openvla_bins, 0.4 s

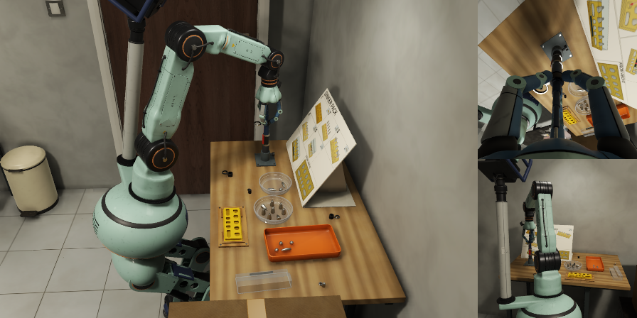R 110 -151 1637, 0 82 57, 53 48 -70, 19, tips 0 -17 146, 14 8 147, -16 10 146. Base. Camera 987, 0 -83 -56

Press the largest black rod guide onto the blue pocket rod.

127 126 126 128 128 128 47 128 122 129 134 131 130 121 132 130 128 128 128
